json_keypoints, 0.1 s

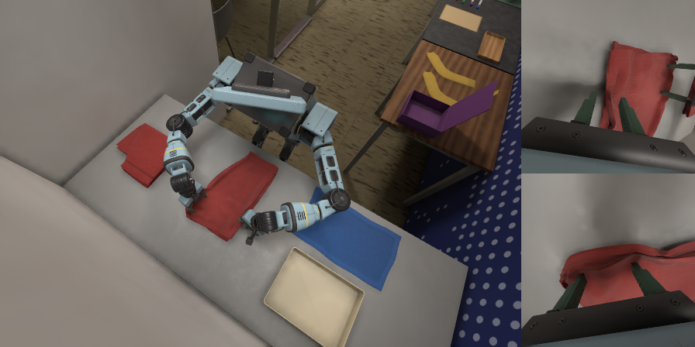R 626 -46 798, 0 18 -98, -100 -2 0, 80. L 591 204 843, 12 -46 -88, -10 -89 45, 40. Base. Camera 778 369 1907, -37 -21 -90, -56 83 4
{"right": {"points": [626.3, -67.8, 916.1, 676.4, -44.8, 798.3, 576.0, -46.6, 798.0]}, "left": {"points": [576.2, 258.8, 948.9, 587.6, 177.0, 856.8, 593.9, 230.1, 829.9]}, "base": [0.0, 0.0, 0.000]}

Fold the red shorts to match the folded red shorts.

{"right": {"points": [627.0, -68.9, 912.2, 676.6, -46.5, 794.0, 576.2, -48.2, 794.3]}, "left": {"points": [575.4, 251.7, 976.9, 590.4, 177.6, 879.0, 595.6, 232.8, 856.4]}}
